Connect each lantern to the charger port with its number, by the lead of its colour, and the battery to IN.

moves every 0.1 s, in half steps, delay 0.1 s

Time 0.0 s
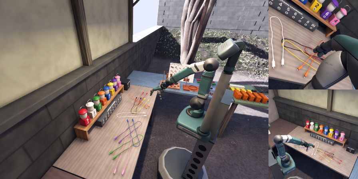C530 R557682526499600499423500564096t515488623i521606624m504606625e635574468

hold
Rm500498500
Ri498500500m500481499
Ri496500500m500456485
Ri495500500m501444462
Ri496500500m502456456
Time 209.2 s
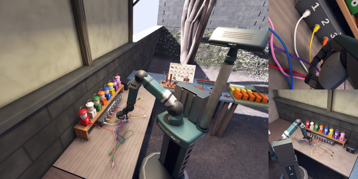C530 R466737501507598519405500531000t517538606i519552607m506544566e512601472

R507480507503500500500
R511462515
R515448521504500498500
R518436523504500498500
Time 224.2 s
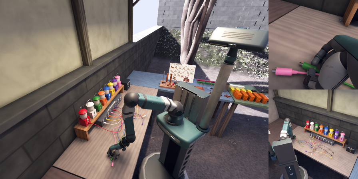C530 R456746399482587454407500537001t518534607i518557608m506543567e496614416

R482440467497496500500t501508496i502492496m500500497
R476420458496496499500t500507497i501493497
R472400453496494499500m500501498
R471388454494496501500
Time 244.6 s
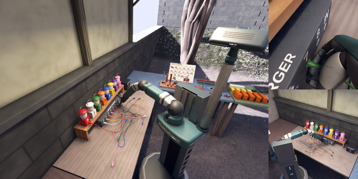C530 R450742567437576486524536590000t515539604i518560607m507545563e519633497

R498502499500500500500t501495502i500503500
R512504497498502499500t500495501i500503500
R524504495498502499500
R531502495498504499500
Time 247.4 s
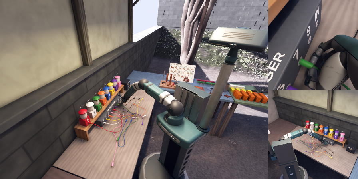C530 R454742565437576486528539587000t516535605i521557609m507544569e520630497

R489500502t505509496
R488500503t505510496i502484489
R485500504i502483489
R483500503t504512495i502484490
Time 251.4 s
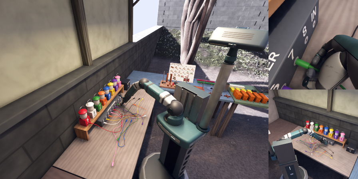C530 R456742566437577487528538588003t518533606i518559608m506543574e521629498

Rt500503500i501495500
R497500500t500503500i501495500
R492500501t500503500i501495500
R486500502t500503498i500496498
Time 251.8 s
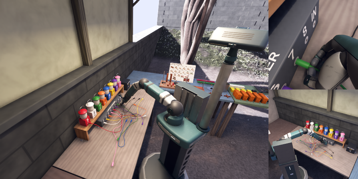C530 R456743566437577486528539588000t518536606i519554608m506543574e521629498

R479498505t502514492i503487491m500500498
R473498507500498500500t503523484i505479483m500500497
R467496508t504526482i506476481m500500497
R467494508m500500497
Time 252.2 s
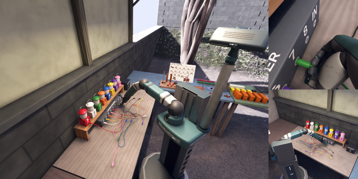C530 R456743566437577485529540587000t517538605i519553605m506543571e521631498

R468494507i506477483m500500497
R468494507m500500497
Rm500500497
Rt505523483
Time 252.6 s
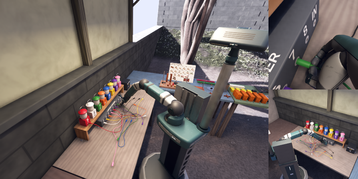C530 R455743566437576486529540587000t517538605i519554606m506544568e521631498

Rt504517489i504483490m501500500
R468494507t502503498i500498498m500500502
R474496506t501492503i499510502
R479496505502498501500t501489504i498511503m500498504
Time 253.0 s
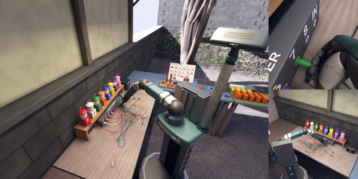C530 R455743565437576486529540587000t517539603i519556604m506544569e521631497

R493498507500500500500t501487505i498512504m500499505
R505498506t500493501i498512505m500499505
R524488505500502497500t500499499i499508504m500501504
R549468504501504498500i500500501m499502504
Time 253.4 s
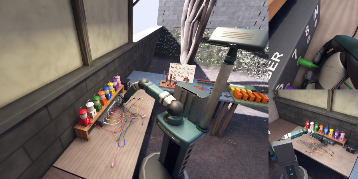C530 R456742565437576487530540587013t518527607i517569608m506542574e521628498

R570444502503504500500i500496499m500502502
R583434501508502499500i500496499m500501500
R600438498514500498500
R612450495520496497500m500500499
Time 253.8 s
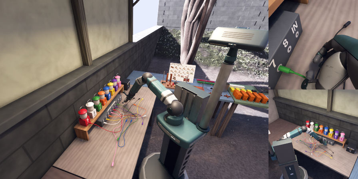C530 R474729566437577493532534589011t518528607i517566608m506544575e530611498

R618474494524494495500
R619498493526494492500
R619524493524496490500
R615544492524498490500
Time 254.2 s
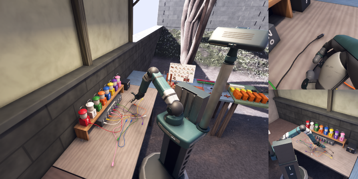C530 R500728565441581505530515594011t518529607i517565608m506544575e541604500

R600564491521500491500
R580572492517500490500
R554568494512500494500
R531558498507500497500
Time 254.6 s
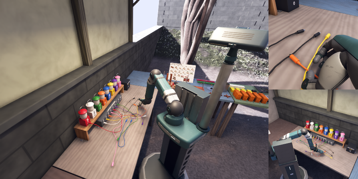C530 R517742564446583516530501595011t518529607i517565608m506544575e547615507

R513542499
R506528499500500500500
R502516501
R503510500
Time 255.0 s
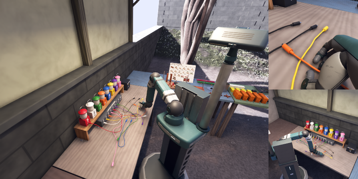C530 R519748564447583517530499595011t518528606i518565607m506544575e547620509

hold
hold
Rt498505501i500496501
hold
Rt499505500
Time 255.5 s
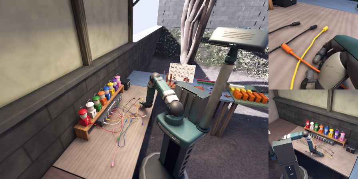C530 R519748564447583518530499595008t519530607i518563608m506544575e547620509

Ri501495500
hold
Rt499502500i501495500
Rt498497501i500496501
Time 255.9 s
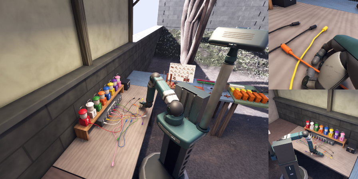C530 R519748564447583518530499595003t519533606i519558607m506544575e547621509

Ri500496501
Ri500496501
Ri500496500
Ri500496500
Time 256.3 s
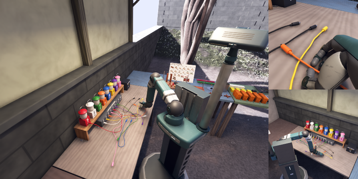C530 R519748564447583518530499595002t519532606i519554607m506544575e547621509

Ri500496500
Ri500496500
hold
Rt499500500i500499500
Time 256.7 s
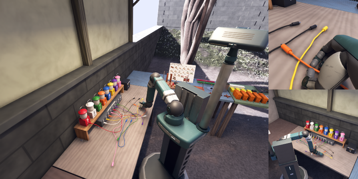C530 R519748564447583517530499595000t519532606i519550607m506544575e547621509

Rt499503500i501498499m500500498
Rt499506498i501496497m500500497
R500508497i501495497m500500497
Rt499506498i501494497m500500497
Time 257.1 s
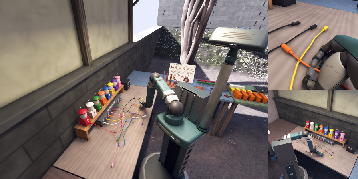C530 R519748564447583517530499595000t519536605i520549606m506544572e547621509

Rm500500497
Rt499505499m500500497
R500504497i501494497m500500497
R501498496m500500497
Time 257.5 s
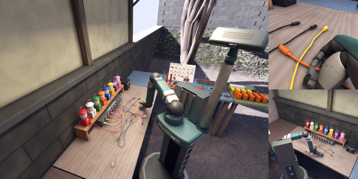C530 R519748564447583517530499595000t519536605i520549606m506544569e547621509

R502484497m500500497
R505468496500502500500t499506498m500500497
R514450495t499504499i500495497m500500497
R525444493500504500500t499502500i500496498m500501498
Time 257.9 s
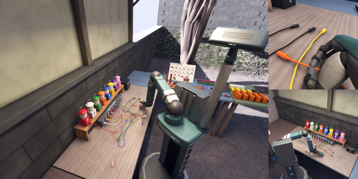C530 R521742563447583518531500595000t519536606i521548607m506544565e548615508

R541452491500508500500
R555468486499510502500m500500501
R563490484499512502500t499503499
R563510484500512500500
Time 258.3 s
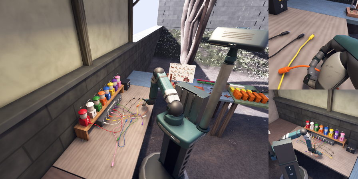C530 R531735561448583521538500592000t519536606i520549608m506544565e554607506

R553534484500510500500m500500501
R539550487500508500500
R523552489
R513544492500502500500
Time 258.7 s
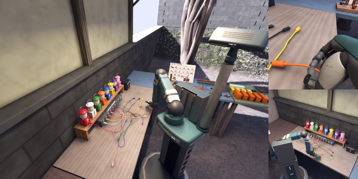C530 R540744558449583524543500590000t519536606i520549608m507544565e558614510

R506530495
R502516497
hold
hold
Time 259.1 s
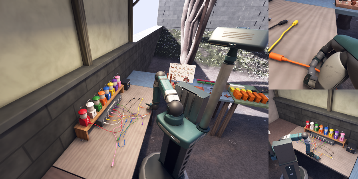C530 R541748557450583525544500590000t519536606i520549608m507544565e558618512

R500486500i501496497
R500468497500498497500t499501499i500501498m500500502
R499444482495490489500t499496500i499509499m500499505
R497428460491480479500t499493501i498515500m500500506
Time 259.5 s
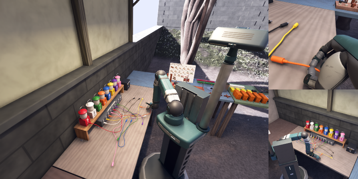C530 R541741556452585522541500591000t518535606i519552607m507544567e558611509

R494432436485466467500t499492502i498514500m500500503
R493444418479452458500t500495501m500500502
R491450410477444454500t500499500m500500502
R491452410477440456500i500501500m500500503
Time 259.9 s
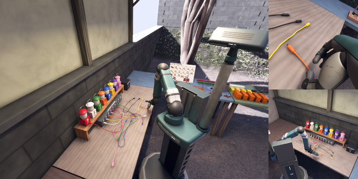C530 R541729539474597498511504599011t518528607i517565607m507544572e558591497

R493454411477438461500
R493454411477436464500
R492456413477436466500
R493456414476434468500
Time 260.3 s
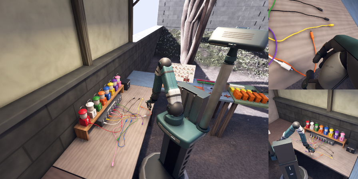C530 R541719520507598479470522593011t518529607i518566607m507544574e557577482

R494458416477432471500
R495458418477430474500
R495460418478430476500
R497462419478432479500
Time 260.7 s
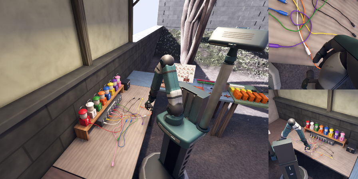C530 R542710502538589476436544563011t518529607i518566607m507544574e557569468

R498464427479436482500
R499468437481442486500
R498478454485456489500
R498486472490474493500
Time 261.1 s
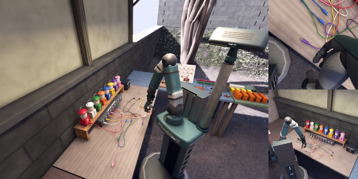C530 R543703489555582485422557527011t518529607i518566607m507544574e558565459

R499494487495488496500
hold
hold
hold
B500500502
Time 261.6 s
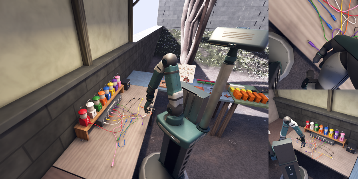C530 R543703488557581487422559521011t518529607i518566607m507544574e558565458

B500500508
B500500517
B500500527
R498500499 B500500536
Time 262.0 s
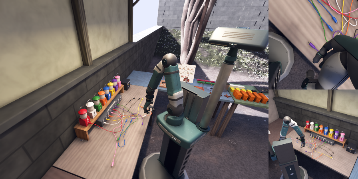C530 R541703486558581489421559518011t518529607i518566607m507544574e557565456

B500500544
B500500551
B500500558
B500500565
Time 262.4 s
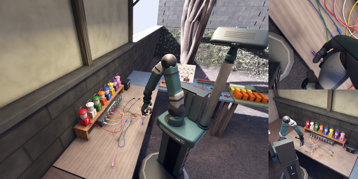C530 R534703478559581498419559506011t518529607i518566607m507544574e555565452

B500500570
B500500575
B500500578
R500500500500498500500 B500500581
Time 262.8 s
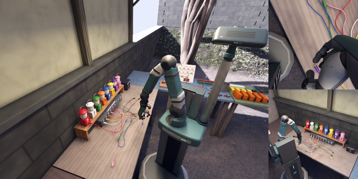C530 R527703466558581511420559488011t518529607i518566607m507544574e553565445

B500500583
B500500584
B500500583
B500500581
